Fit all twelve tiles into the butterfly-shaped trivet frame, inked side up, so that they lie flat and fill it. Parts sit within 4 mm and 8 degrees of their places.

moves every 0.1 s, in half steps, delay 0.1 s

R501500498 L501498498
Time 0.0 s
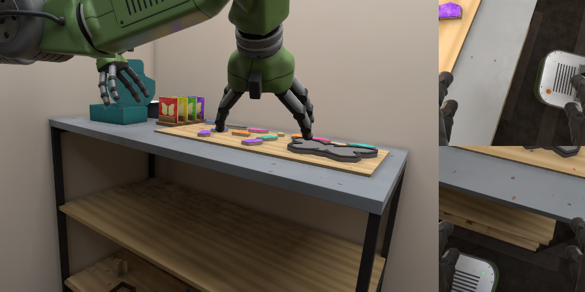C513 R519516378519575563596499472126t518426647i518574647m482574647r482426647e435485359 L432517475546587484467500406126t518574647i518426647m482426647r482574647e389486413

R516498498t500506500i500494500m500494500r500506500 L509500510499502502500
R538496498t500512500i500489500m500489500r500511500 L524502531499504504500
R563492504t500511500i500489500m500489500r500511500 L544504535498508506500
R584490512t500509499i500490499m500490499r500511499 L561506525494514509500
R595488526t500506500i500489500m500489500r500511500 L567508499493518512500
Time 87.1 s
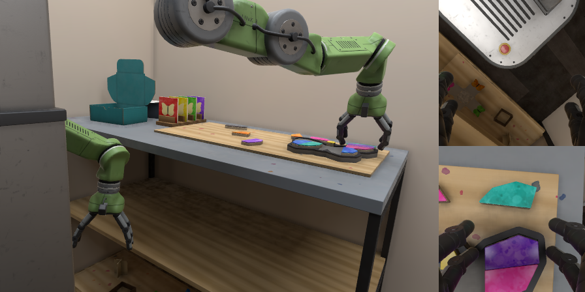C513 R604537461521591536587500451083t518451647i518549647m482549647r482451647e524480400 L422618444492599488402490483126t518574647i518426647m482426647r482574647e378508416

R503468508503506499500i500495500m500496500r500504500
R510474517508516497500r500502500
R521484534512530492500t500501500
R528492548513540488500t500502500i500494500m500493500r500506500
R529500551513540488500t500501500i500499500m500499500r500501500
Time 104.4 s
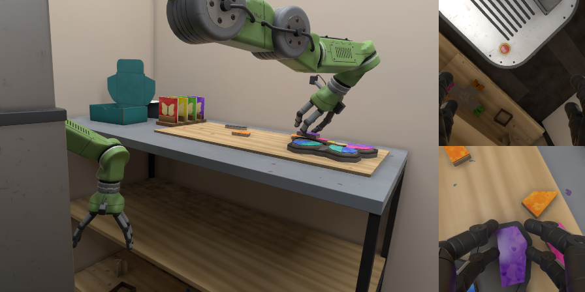C513 R569533483468581549581497559027t518479647i518521646m482524647r482477647e527477407 L422618444492599488402490483126t518574647i518426647m482426647r482574647e379507416

Rm500486496
hold
R498498499r500514496
Rt500497500i500503500m500488496r500511496
R498500499
R498504499500502500500i500502500
R498510499r500511496
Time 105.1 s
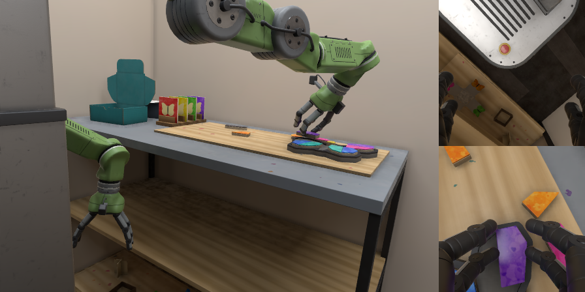C513 R569533483468581549581497558032t518476647i518524647m482523647r482477647e526477407 L422618444492599488402490483126t518574647i518426647m482426647r482574647e379507417

R498514499
R498512499m500489496
R499508497r500511497
R498504499
R499500502
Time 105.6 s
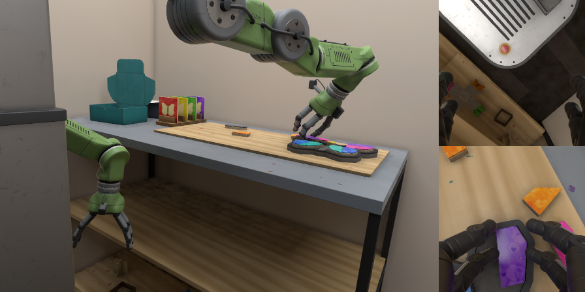C513 R569537483468581549581497558033t518476647i518524647m482523646r482476646e526478407 L422618444492599488402490483126t518574647i518426647m482426647r482574647e379507416

Rm500490497r500511497
hold
Rr500511497
Rm500491497
R498498499500498500500t500498500i500503500m500494498r500508497
Rt500493500i500508500m500500498r500502498
R499498502500496500500m500501499r500500498
Rm500502499r500499499
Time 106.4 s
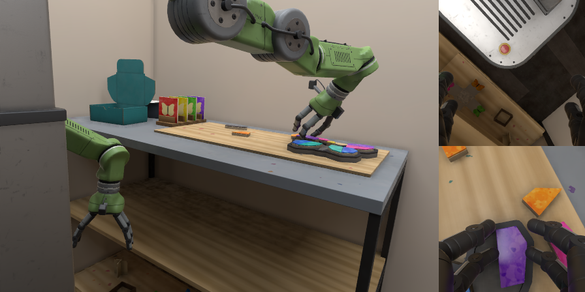C513 R569537483468581549581497559038t518473647i518527647m482524646r482476646e527478408 L422618444492599488402490483126t518574647i518426647m482426647r482574647e379507417

Rm500503500r500498500
Rm500505501r500497500
Rm500506502r500495501
Rr500495501
Rr500496501
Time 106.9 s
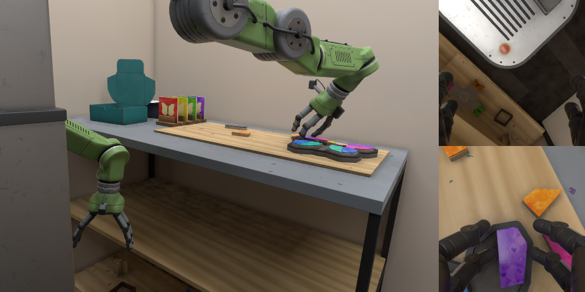C513 R569537483467581548580497560047t518469647i518532647m482529646r482473645e527477408 L422618444492599488402490483126t518574647i518426647m482426647r482574647e379507416

hold
hold
R499480497t500503499i500497499m500497499r500502500
R498464499500502500500t500506498i500492498m500492498r500507499
R495464513500512500500t500502500i500498500m500498500r500501500
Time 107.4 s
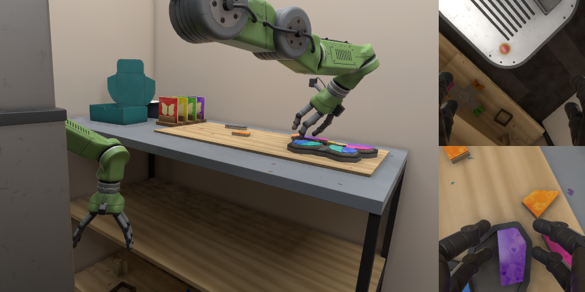C513 R569534483467581548580497560045t518470646i518531646m482530646r482470646e527477408 L422618444492599488402490483126t518574647i518426647m482426647r482574647e379507417

R494472532499526502500t500499501
R493482555499544502500m500503501
R490492574501560503500t500499500
R489504575501564503500
R491512570502560501500
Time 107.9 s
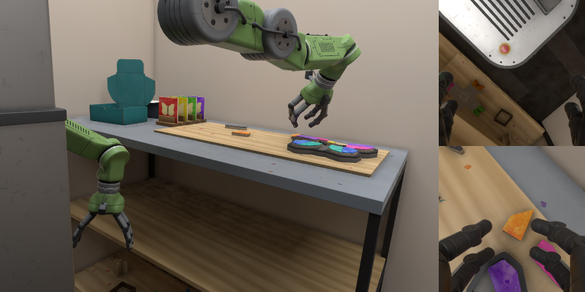C513 R568529497485581557597500526043t518471647i518529646m482529647r482471646e521477409 L422618444492599488402490483126t518574647i518426647m482426647r482574647e379507417

R494512552500544500500e472520515 Le500498500
R496510531500528500500e483512510
R498504514503514499500e491504505
Re496504500
hold
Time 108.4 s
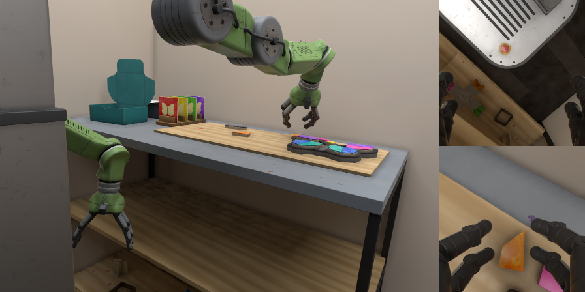C513 R568532507501581559600500497043t518471646i518529646m482529647r482471646e515480413 L422618444492599488402490483126t518574647i518426647m482426647r482574647e379507417

hold
R498518499
R498538499498500499500
R498538499
R499524497
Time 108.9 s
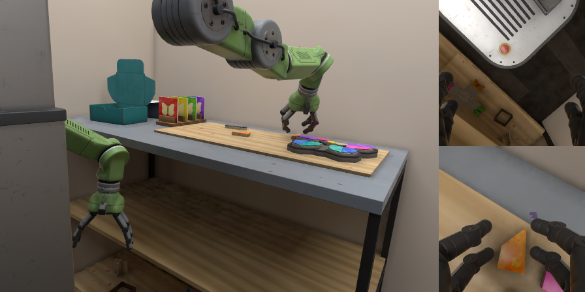C513 R568537507502581558600500497043t518471646i518529646m482529647r482471646e515482413 L422618444492599488402490483126t518574647i518426647m482426647r482574647e379507417

R497514497
hold
hold
hold
Rt500505500i500495500m500495500r500504500
hold
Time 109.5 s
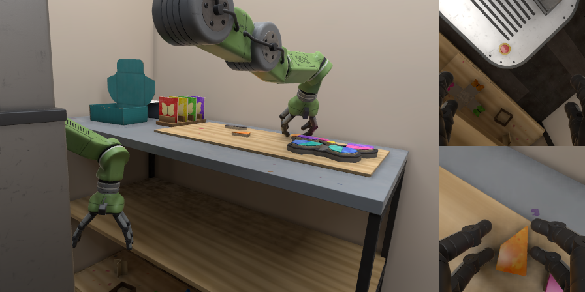C513 R568540507502581558600500497043t518471646i518529646m482529647r482471646e515483413 L422618444492599488402490483126t518574647i518426647m482426647r482574647e379507417

Rt500505500m500495500
Rt500504500i500495500m500495500r500504500
Rt500503500r500504500
Rm500499500
Rt500502499i500497499m500495498
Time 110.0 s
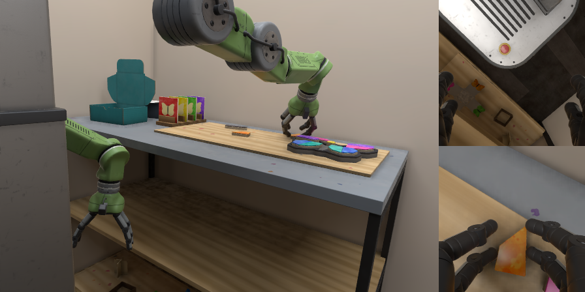C513 R568540507502581558600500497029t518478646i518522646m482524647r482475646e515483413 L422618444492599488402490483126t518574647i518426647m482426647r482574647e379507417

Rt500503499i500495499m500492498r500506499
Rt500503499m500492498
Rt500503499i500495499m500492498r500507498
Ri500497499m500492498
Rt500497501i500504501m500498500r500504500
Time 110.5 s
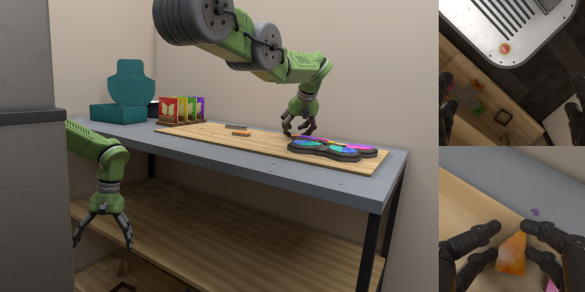C513 R568540507502581558600500497019t518482645i518516645m482523646r482476646e515483413 L422618444492599488402490483126t518574647i518426647m482426647r482574647e379507417

hold
R499490497r500505500
R499476497m500497500
R503462493501502498500m500496499r500506499
R508454480501506498500m500495499r500506499
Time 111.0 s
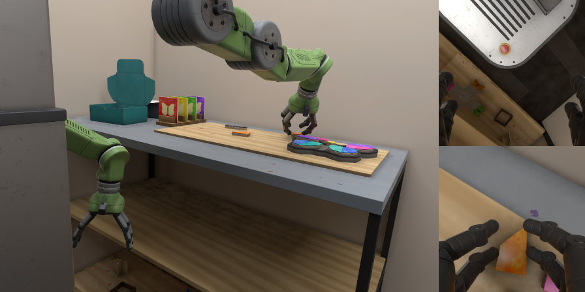C513 R568537507502581558600500497026t518478646i518521646m482524647r482476647e515482413 L422618444492599488402490483126t518574647i518426647m482426647r482574647e379507417

R515456457500510496500m500494499r500506499
R524462434499514491500
R533474414500520489500m500493498r500506498
R539486404498524488500m500492498r500507498
R544498397496526488500
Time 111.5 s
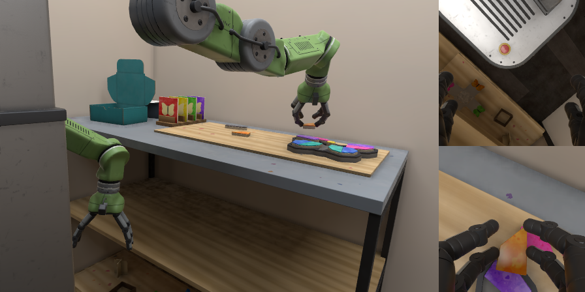C513 R575528490516580557598493483026t518478646i518521646m482524648r482477647e510484403 L422618444492599488402490483126t518574647i518426647m482426647r482574647e379507417

R546506396496526488500m500492497
R544514406496524488500m500491497r500508498
R540516421496520490500
R527516438497514492500m500491497
R510512454498510495500m500490497
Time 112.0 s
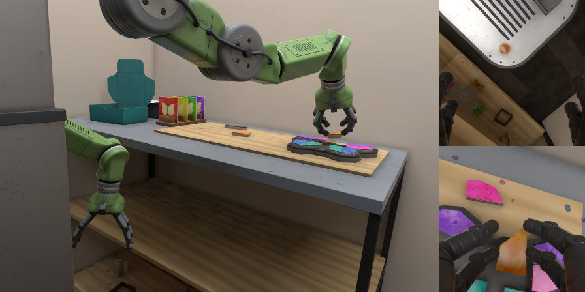C513 R586530466535579550592483464027t518478646i518521646m482524647r482477647e503489391 L422618444492599488402490483126t518574647i518426647m482426647r482574647e379507417

R497508469497506497500r500509497
Rm500490497
R497500497m500489497r500510497
hold
Rm500488497
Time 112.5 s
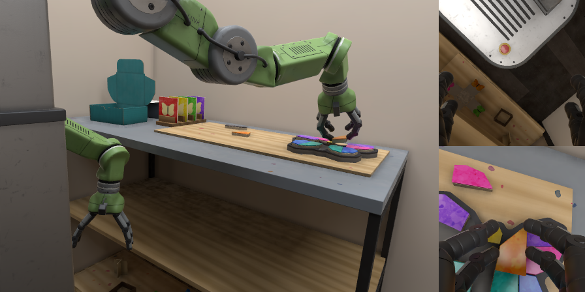C513 R587532461538579548590480461027t518478646i518521646m482523647r482477647e500490388 L422618444492599488402490483126t518574647i518426647m482426647r482574647e379507417

Rr500511497
Rt500498500i500503500m500491497r500508497
R499500497501502498500
R499504497503504499500
R498510499r500508497
R498514499500502500500
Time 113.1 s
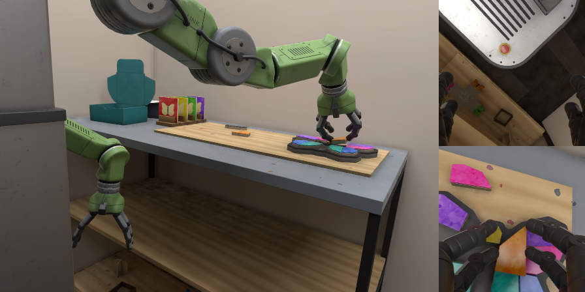C513 R587533461539579548589480459031t518477646i518523646m482523646r482476646e499491387 L422618444492599488402490483126t518574647i518426647m482426647r482574647e379507417

R498512499
R498508499m500492497
R499504497
R499502497r500508498
Rm500493498
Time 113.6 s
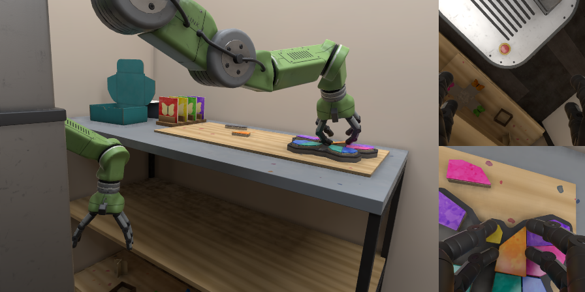C513 R587536461539579547589480459031t518476646i518524646m482523646r482476646e499491387 L422618444492599488402490483126t518574647i518426647m482426647r482574647e379507417

hold
hold
R501500498500502500500t500494500i500506500m500500499r500501499
R503500499m500501499r500500499
Rt500495500m500502499r500499499
Rm500503500r500499499
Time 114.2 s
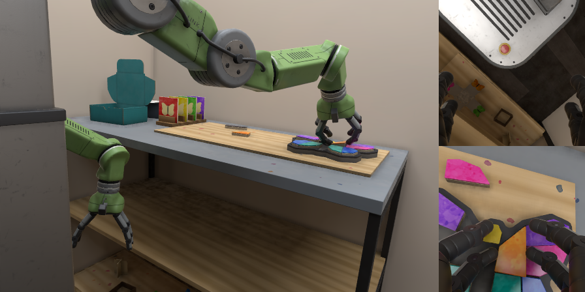C513 R587536461540579547589480458041t518471646i518528646m482524645r482475646e499491388 L422618444492599488402490483126t518574647i518426647m482426647r482574647e379507417

Ri500501500m500504501r500498500
Rm500504501r500496501
Rm500504501
Rm500503501r500497501
hold
hold
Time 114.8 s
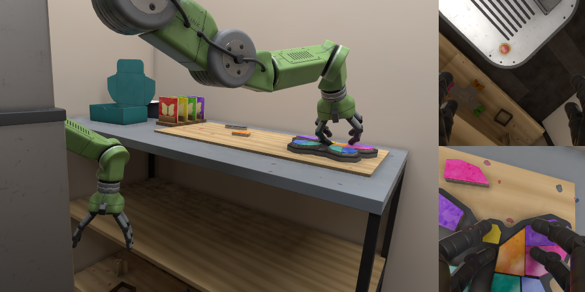C513 R587536461540579547589480458043t518470646i518530646m482529646r482471646e499491388 L422618444492599488402490483126t518574647i518426647m482426647r482574647e379507417

R498474499t500494500i500506500m500506500r500494500
R499452502t500490500i500510500m500510500r500490500
R498454514497498503500
R496468531494494509500m500505500
R496474557490490513500m500502500
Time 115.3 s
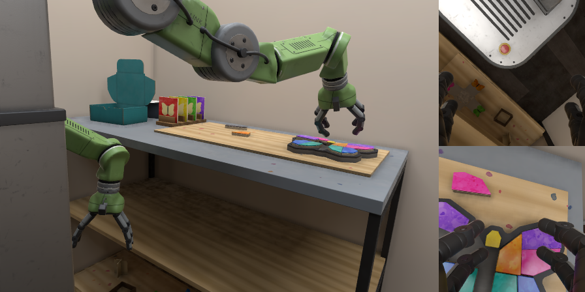C513 R587528463538580546589481460061t518461646i518538646m482538647r482462646e501489389 L422618444492599488402490483126t518574647i518426647m482426647r482574647e379507417

R496482580488484519500
R492498600485480522500
R492514605484480524500
R492520596485480520500
R491524576488484514500
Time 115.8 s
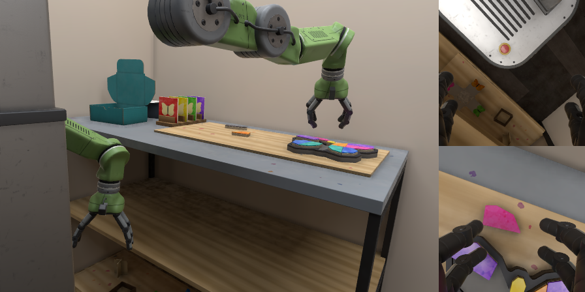C513 R586528487515591539597495476063t518461646i518539646m482539646r482461646e517476408 L422618444492599488402490483126t518574647i518426647m482426647r482574647e379507417

R492522551492488510500
R494514530495492507500
R496508511
hold
hold
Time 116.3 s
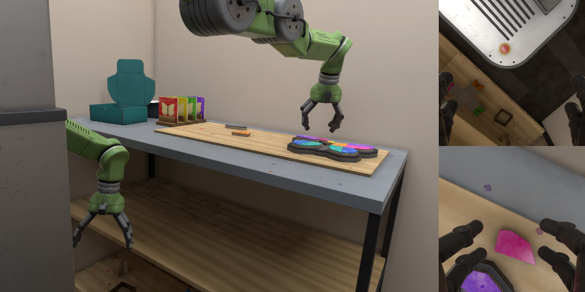C513 R584533497505594534599501484063t518461646i518539646m482539647r482461646e527467421 L422618444492599488402490483126t518574647i518426647m482426647r482574647e379507417

hold
R500498500
R500502500
R500518500498500499500
R500534500
